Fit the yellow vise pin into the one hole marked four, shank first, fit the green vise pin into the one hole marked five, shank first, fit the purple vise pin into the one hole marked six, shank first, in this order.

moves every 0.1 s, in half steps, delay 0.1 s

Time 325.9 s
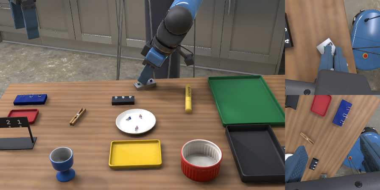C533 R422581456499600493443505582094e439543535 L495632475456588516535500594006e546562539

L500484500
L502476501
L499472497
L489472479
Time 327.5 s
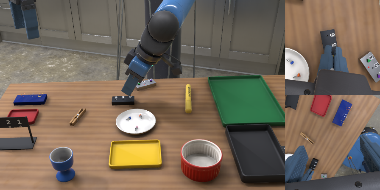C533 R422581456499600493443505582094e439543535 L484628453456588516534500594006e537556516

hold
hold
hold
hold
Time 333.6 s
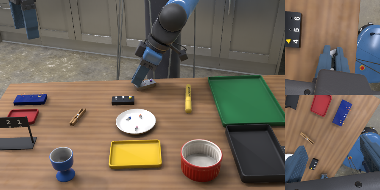C533 R422581456499600493443505582094e439543535 L490632472453588504509500600010e547563542

hold
L500500500500500500490
hold
hold
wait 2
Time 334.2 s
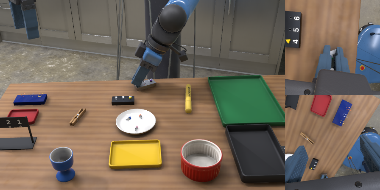C533 R422581456499600493443505582094e439543535 L490632472453588504509500600006e547563542

hold
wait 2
L500492500
L500484500
L502478501
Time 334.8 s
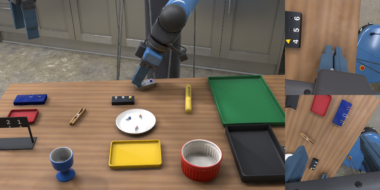C533 R422581456499600493443505582094e439543535 L490630472453588504509500600006e547563542

L499472497
L490472482
L478476463
L471486452
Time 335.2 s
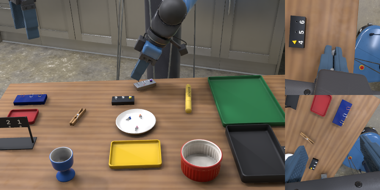C533 R422581456499600493443505582094e439543535 L489625469453588504509500600006e545562539

L468494445
L470498449
L475500459
L482504468
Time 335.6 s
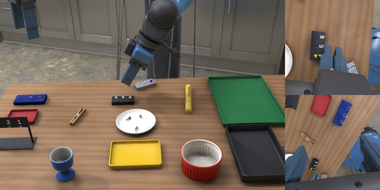C533 R422581456499600493443505582094e439543535 L482624458453588505509500600006e540560527

L485506475
L490512482
L496518491
L498516496
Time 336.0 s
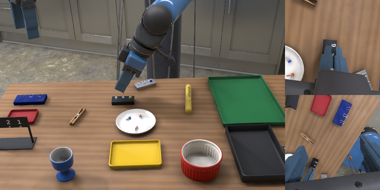C533 R422581456499600493443505582094e439543535 L479626453453588505509500600006e538558522

L500512500
hold
hold
hold
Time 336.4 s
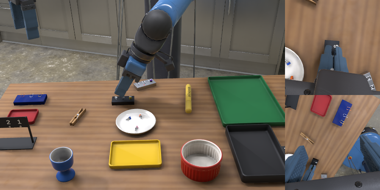C533 R422581456499600493443505582094e439543535 L479628453453588504509500600006e538558522

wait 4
L500500500
L500502500
L498502499
L497502501
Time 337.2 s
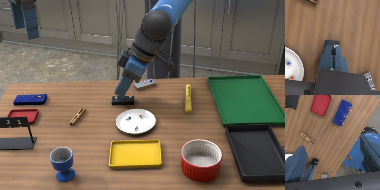C533 R422581456499600493443505582094e439543535 L479629453453588504509500600006e538558521

L499502502
L500502500
L500502500
L500502500
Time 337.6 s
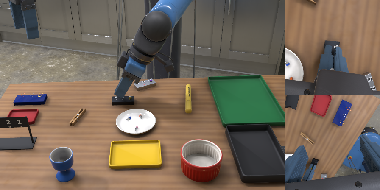C533 R422581456499600493443505582094e439543535 L478629453453588504509500600006e537558521

hold
L500502500
hold
L500502500
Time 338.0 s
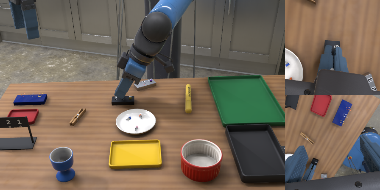C533 R422581456499600493443505582094e439543535 L478630453453588504509500600006e537558521

hold
hold
hold
L500502500
L500506500
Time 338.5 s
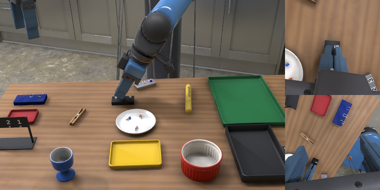C533 R422581456499600493443505582094e439543535 L478630453453588504509500600006e537558521

L500508500
L500508500
hold
L502500501
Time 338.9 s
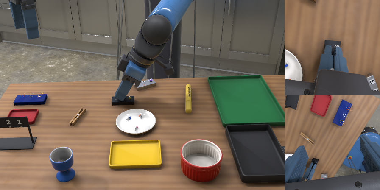C533 R422581456499600493443505582094e439543535 L478632453453588504509500600006e537557520

hold
hold
L500500500500500500510
L500500500500500500504
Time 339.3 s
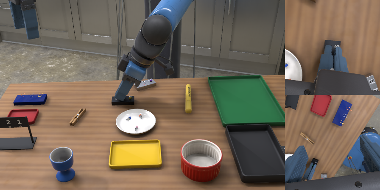C533 R422581456499600493443505582094e439543535 L478632453453588504509500600006e537558521

hold
hold
hold
hold
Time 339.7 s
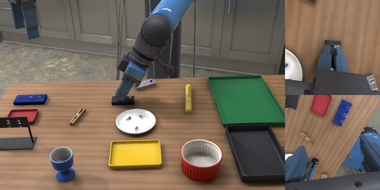C533 R422581456499600493443505582094e439543535 L478632453453588504509500600010e537558521

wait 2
L500494500
L501484503
L505474508
L512468514
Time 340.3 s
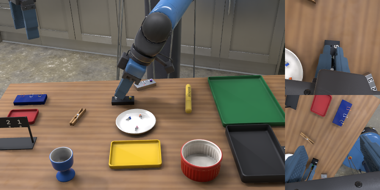C533 R422581456499600493443505582094e439543535 L479629453453588504509500600010e538558522

L530476535
L547486554
L552494562
L549498558
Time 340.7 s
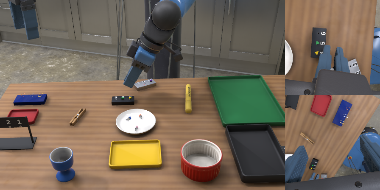C533 R422581456499600493443505582094e438543535 L488625463453588504509500600010e544562535

L544502550
L537502543
L529504534
L523506528
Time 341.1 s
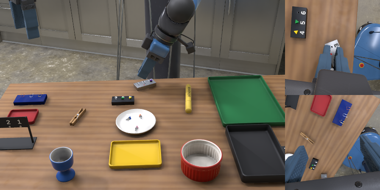C533 R422581456499600493443505582094e439543535 L496625473453588504509500600010e549563546

L520508521
L516512517
L508512510
L502510504
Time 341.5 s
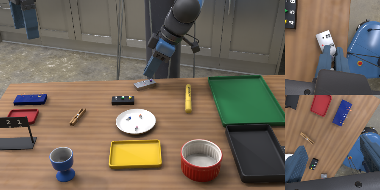C533 R422581456499600493443505582094e438543535 L500627477453588504509500600010e550563550

L500506500
hold
hold
hold
L500504500
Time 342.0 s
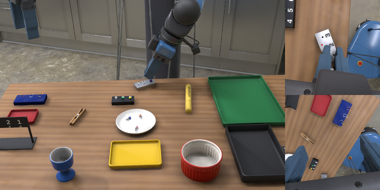C533 R422581456499600493443505582094e439543535 L500628477453588504509500600010e550563550

L500510500500498500500
L500512500
L500510500
L500508500
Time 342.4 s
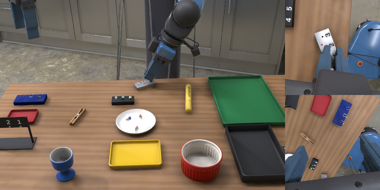C533 R422581456499600493443505582094e439543535 L500630477453588504508500600010e550563549

L500506500
hold
hold
L500500500498500499490
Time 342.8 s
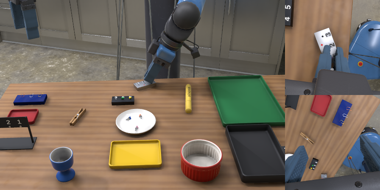C533 R422581456499600493443505582094e439543535 L500632477453588504508500600010e550563549

hold
hold
hold
hold
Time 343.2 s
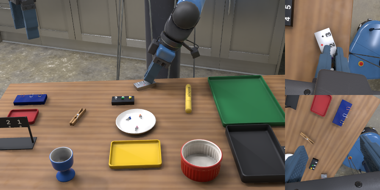C533 R422581456499600493443505582094e439543535 L500632477453588504508500600006e550563549

hold
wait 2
L500492500
L500482500
L500474500
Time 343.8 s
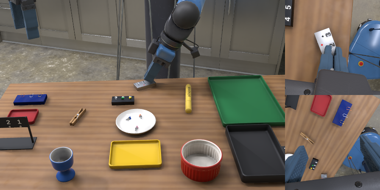C533 R422581456499600493443505582094e439543535 L500630476453588503508501600006e550563550

L495470497
L476474481
L457480462502500501500
L443488447
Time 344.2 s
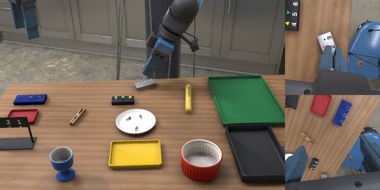C533 R422581456499600493443505582094e439543535 L496625474453588503508500600006e548563545

L437494441
L442498446
L449500453500502500500
L457500462
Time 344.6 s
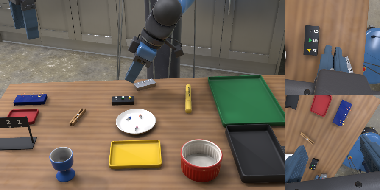C533 R422582456499600493443505582094e439543535 L483624462453588505509499600006e541561530

L467500470
L473502475
L478506478
L483512485
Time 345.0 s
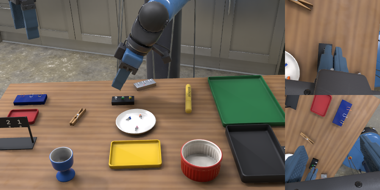C533 R422581456499600493443505582094e439543535 L476625455453588505509499600006e537558522

L487516490
L494516494
L498512499
hold
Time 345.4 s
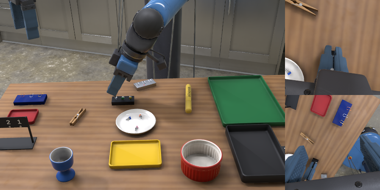C533 R422581456499600493443505582094e439543535 L473628453453588505509499600006e535557520

hold
hold
hold
hold
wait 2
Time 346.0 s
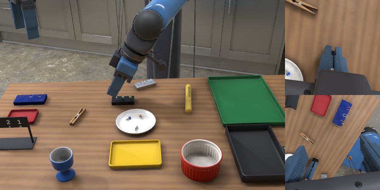C533 R422581456499600493443505582094e439543535 L473628453453588505509500600006e535557520

L500502500
L500504500
L500504500
hold
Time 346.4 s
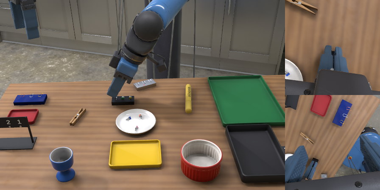C533 R422581456499600493443505582094e439543535 L473629453453588505509500600006e535557519

L500502500
hold
L500502500
hold
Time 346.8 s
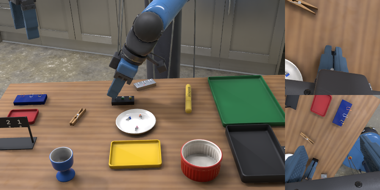C533 R422581456499600493443505582094e439543535 L473630453453588505509500600006e535557519

L500502500
L500502500
hold
hold
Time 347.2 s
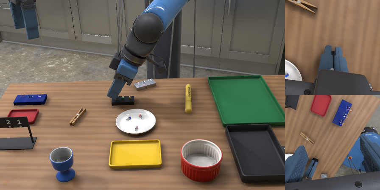C533 R422581456499600493443505582094e439543535 L473630453453588505509500600006e535557519

L499502502
L499506502
L500508500
L500508500
hold
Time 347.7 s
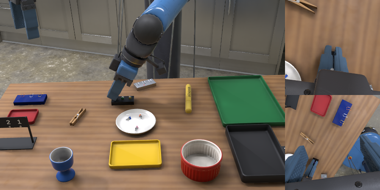C533 R422581456499600493443505582094e439543535 L473632453453588505509500600006e535556519

L502502501
hold
hold
L502502501500500500510
L502502501500500500504
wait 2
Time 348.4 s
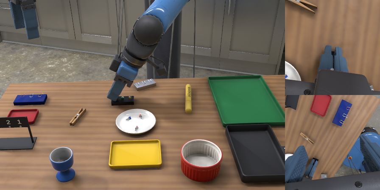C533 R422581456499600493443505582094e439543535 L473632453453588504509500600006e535557519

hold
hold
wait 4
L500494500
L502484501
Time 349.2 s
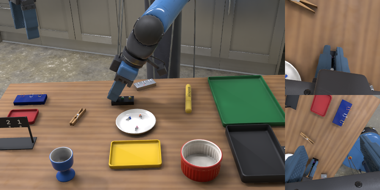C533 R422581456499600493443505582094e439543535 L473632453453588504509500600010e535557519

L504474500
L507468500
L519466500
L533464499
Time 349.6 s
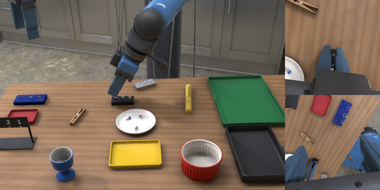C533 R422581456499600493443505582094e438543535 L475626453453588504509500600010e537558521

L544458496
L549454497
L547456496
L542462497
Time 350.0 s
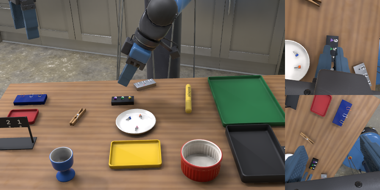C533 R422581456499600493443505582094e439543535 L484616452453588504509500600010e541559524

L532470498
L523478497
L517484499
L510490499
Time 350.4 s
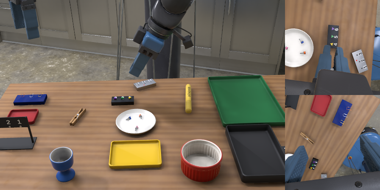C533 R422581456499600493443505582094e439543535 L491610451453588504509500600010e542560525

L504496500
hold
hold
hold
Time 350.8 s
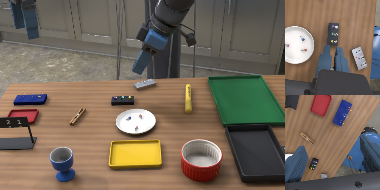C533 R422581456499600493443505582094e439543535 L492609451453588505509500600010e543560525

hold
hold
hold
hold
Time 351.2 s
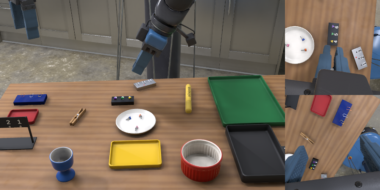C533 R422581456499600493443505582094e439543535 L492609451453588505509500600010e543560525

hold
hold
hold
hold
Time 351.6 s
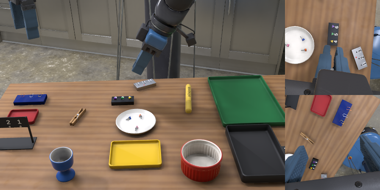C533 R422581456499600493443505582094e439543535 L492609451453588505509500600010e543560525

done
